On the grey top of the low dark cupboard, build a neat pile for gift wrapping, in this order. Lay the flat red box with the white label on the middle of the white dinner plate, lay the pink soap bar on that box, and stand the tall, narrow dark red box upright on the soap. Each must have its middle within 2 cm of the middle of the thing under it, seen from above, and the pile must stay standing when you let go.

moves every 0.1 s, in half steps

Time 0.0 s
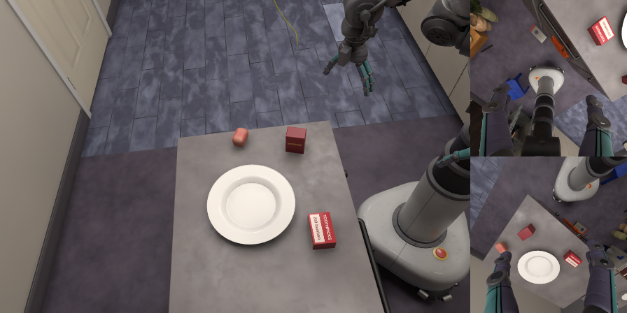C554 R543630385500600500575500434083t500450596i508549597m492549597e594563384 L582630323500600500425500566083t500550596i508451597m492451597e636585310

hold
R500506500 L500506500
R500518500e500518500 L500518500e500518500
R500534500e500536500 L500534500e500536500
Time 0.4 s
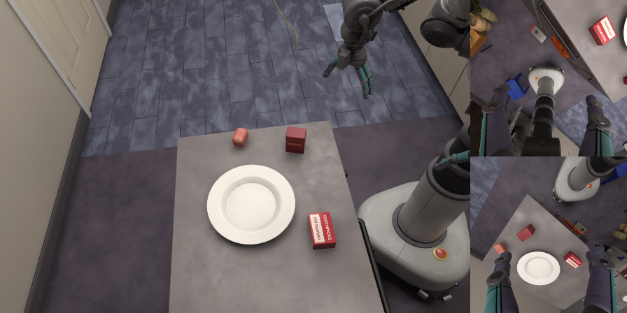C554 R543633385500600500575500434083t500450596i508549597m492549597e593565384 L582633323500600500425500566083t500550596i508451597m492451597e636587309

R500544500e500544500 L500544500e500544500
R500546500e498542500 L500546500e500544498
R500540500e502540500 L502540500e500540500
R502524500e506534502 L502524500e502530502
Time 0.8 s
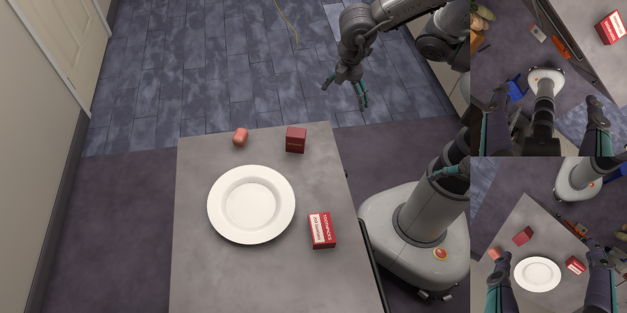C554 R543641385500600500575500434083t500450596i508549597m492549597e593574384 L582641323500600500425500566083t500550596i508451597m492451597e636596309

hold
R500500502 L500500502
hold
hold
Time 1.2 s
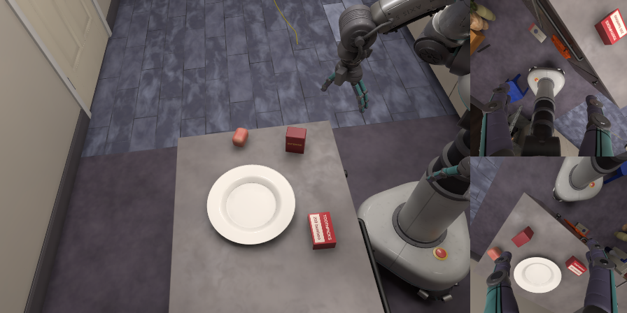C554 R543642385500600500575500434083t500450596i508549597m492549597e594576384 L582642323500600500425500566083t500550596i508451597m492451597e636598310

hold
R494506486494500502500t500503500i500497500m500497500
R487512470486502504500t500506500i500494500m500494500
R478518447476506505500t500509500i500491500m500491500
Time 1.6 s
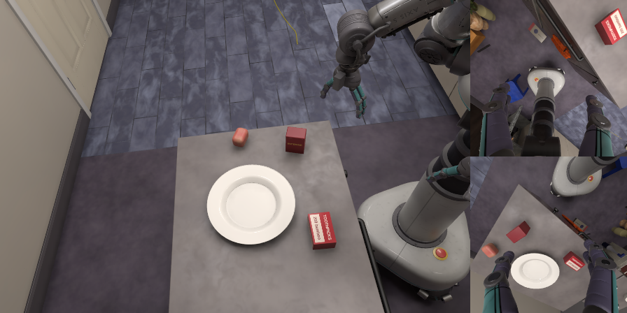C554 R541644381498600493574497433078t500455596i508544597m492544597e592576384 L582642323500600500425500566083t500550596i508451597m492451597e636598310

R472524427468508507500t500507501i500498501m500498501
R467526413460514507500t500514502i500490502m500490502
R463526407456520507500t500498499i500499499m500499499
R461524407454526505500t500499499i500499499m500499499e444510514
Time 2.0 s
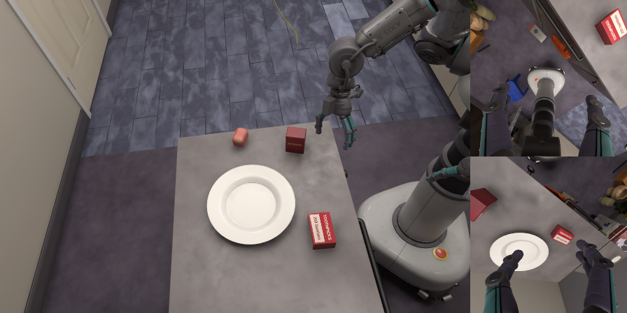C554 R534649362491593465566479428064t500462597i508538598m492538598e584577385 L582642323500600500425500566083t500550596i508451597m492451597e636598310

R459524407452534503500t500498498i500500498m500500498e437514518
R459520413454542497500t500512501i500491501m500491501e438518514
R458518423456548493500t500499500i500500499m500500499e440524512
R460518437460552489500t500498500i500501500m500501500e444526512
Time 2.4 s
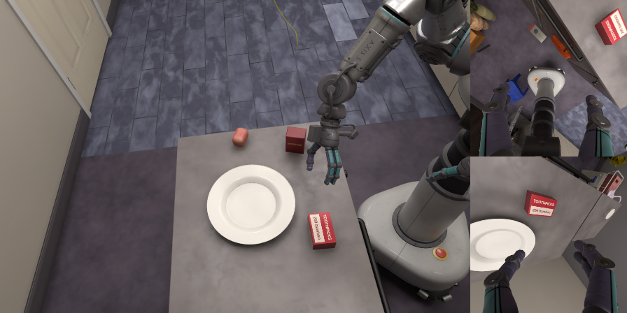C554 R525654343478578441541452422059t500465597i508535597m492535597e571581388 L582642323500600500425500566083t500550596i508451597m492451597e636597310

R464520451467556483500t500495499
R467522465473558477500
R471524475475558473500
R477524483479556469500
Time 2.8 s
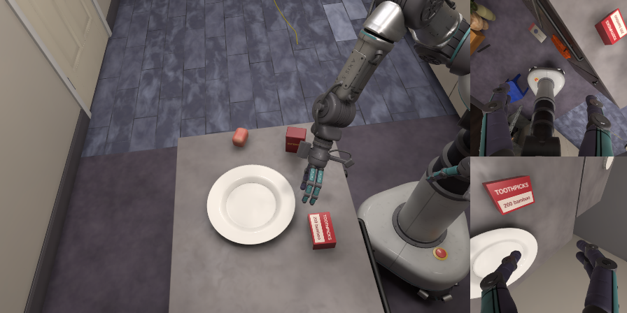C554 R518659336466571439497434425064t500461596i508537597m492537597e563587387 L582642323500600500425500566083t500550596i508451597m492451597e636598310

R484526490483554465500
R492528494487552462500
R498530496487550458500
R504530498489548456500
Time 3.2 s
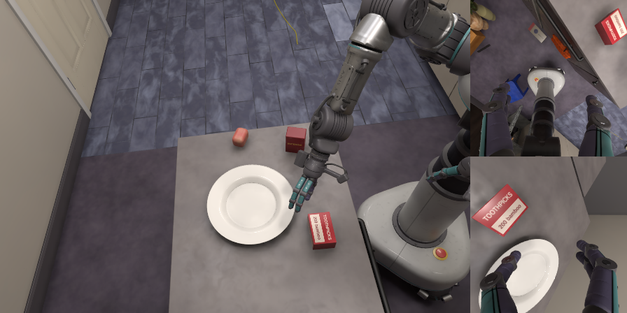C554 R516665335465576445451435442064t500461596i508537597m492537597e557592387 L582642323500600500425500566083t500550596i508451597m492451597e636598310

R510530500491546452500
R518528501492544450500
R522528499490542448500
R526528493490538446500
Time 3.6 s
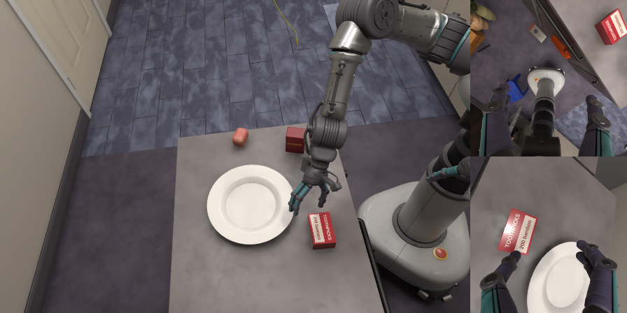C554 R521672335479583449415458467064t500461596i508537597m492537597e549599394 L582642323500600500425500566083t500550596i508451597m492451597e636598310

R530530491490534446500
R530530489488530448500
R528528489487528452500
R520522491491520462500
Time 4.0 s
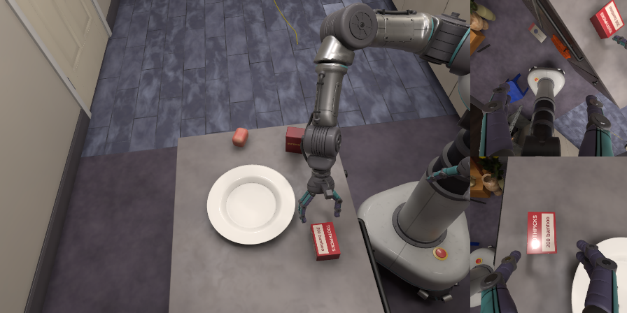C554 R527678332499583445401492490064t500461596i508537597m492537597e543609398 L582642323500600500425500566083t500550596i508451597m492451597e636598310

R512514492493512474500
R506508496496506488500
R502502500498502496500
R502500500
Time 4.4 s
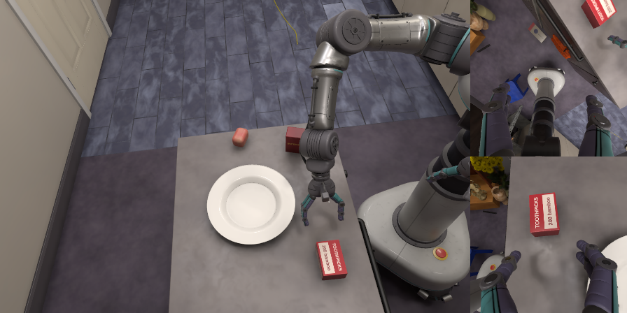C554 R528679331504582443400500494064t500461596i508537597m492537597e541613400 L582642323500600500425500566083t500550596i508451597m492451597e636598310

hold
R502500498
R502500484
R505498468
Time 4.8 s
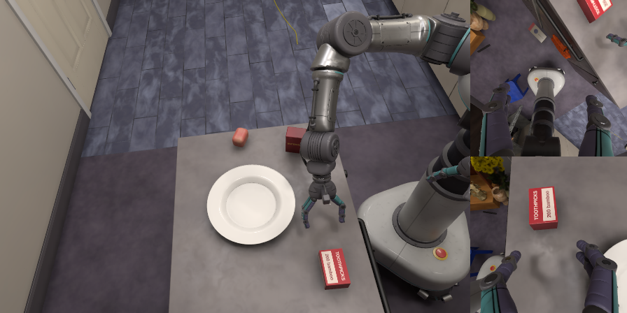C554 R528679330504582443400500494064t500461596i508537597m492537597e542613398 L582642323500600500425500566083t500550596i508451597m492451597e636598310

R508498444
R510500426500498500500
R512512420
R512524428500498500500
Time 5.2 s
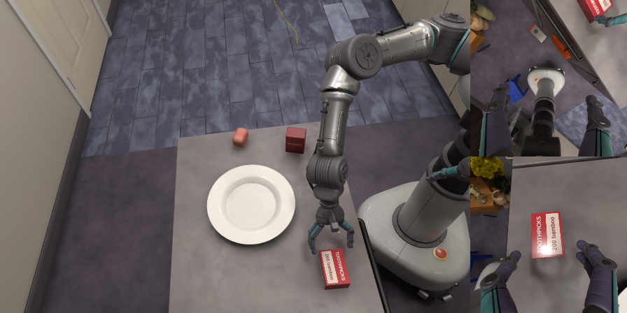C554 R531681314505582443400501493064t500461596i508537597m492537597e545617386 L582642323500600500425500566083t500550596i508451597m492451597e636598310

R509540454
R505550480t500503500i500499500m500499500
R500544494t500506500i500496500m500496500
R500528498t500509500i500492500m500492500
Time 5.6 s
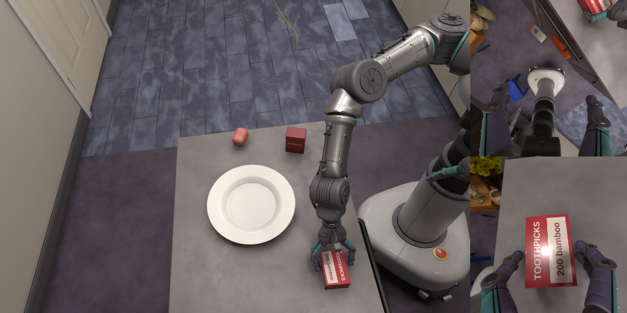C554 R532689310505582443400501492061t500464596i508536597m492536597e547627379 L582642323500600500425500566083t500550596i508451597m492451597e636598310

R500514500t500510500i500490500m500490500
Ri500489500m500489500
Rt500505500i500491500m500491500
Rt500498500i500499500m500499500
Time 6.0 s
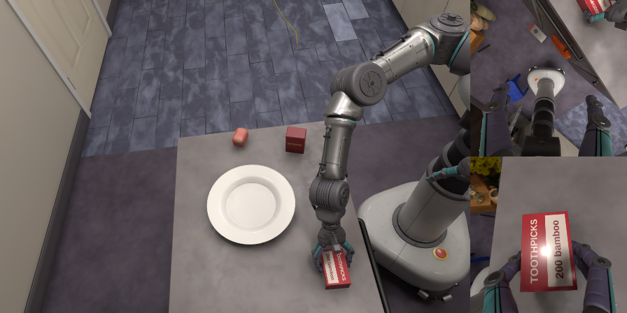C554 R531691310505582443400500492047t500469597i508528597m492528597e547628379 L582642323500600500425500566083t500550596i508451597m492451597e636598310

Rt500504499i500497499m500497499
Rt500509499i500495499m500495499
hold
Rt500512499i500490499m500490499
R500496500i500489499
R500486502m500489499
R496476506500502500500t500512499m500490499
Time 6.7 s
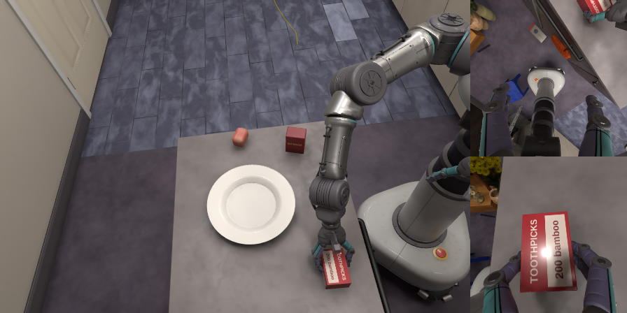C554 R531690310505582443400500492045t500470596i508527597m492527597e547627379 L582642323500600500425500566083t500550596i508451597m492451597e636598310

R483466517500512500500
R469462531500522500500
R452464549500534500500
R440470562500542500500
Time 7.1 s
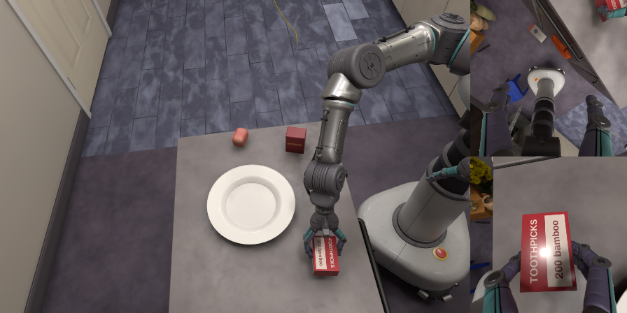C554 R527684314498582443400500504045t500470596i508527597m492527597e545618384 L582642323500600500425500566083t500550596i508451597m492451597e636598310

R432476568500546500500
R430484570500546502500
R430488572500546502500
R430492572500546500500
